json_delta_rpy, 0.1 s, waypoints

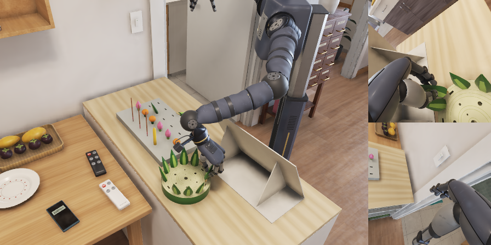R 403 -181 455, 0 0 -100, 100 0 0, 96, tips 15 -12 123, 21 106 124, 4 106 125, -13 107 122, -28 104 102. L 354 669 127, 3 -20 -98, 86 -50 13, 6, tips 16 -36 124, 24 -57 125, 7 -58 125, -10 -41 61, -22 -40 55. Base. Camera 411 1485 959, 4 -80 -60, -100 -6 2

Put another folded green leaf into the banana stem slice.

{"right": {"position": {"x": -0.8, "y": 0.2, "z": 0.1}}, "left": {"position": {"x": 0.0, "y": 0.4, "z": -12.0}, "rotation": {"roll": 0.2, "pitch": -0.1, "yaw": -0.1}, "grip": 0.02, "thumb": {"thumb_x": 0.4, "thumb_y": -2.8, "thumb_z": -0.7}, "index": {"index_x": -0.2, "index_y": 1.3, "index_z": -0.4}, "middle": {"middle_x": -0.1, "middle_y": 1.1, "middle_z": -0.4}, "ring": {"ring_x": -0.2, "ring_y": -0.5, "ring_z": -0.9}, "little": {"little_x": 0.3, "little_y": 0.0, "little_z": 0.1}}}
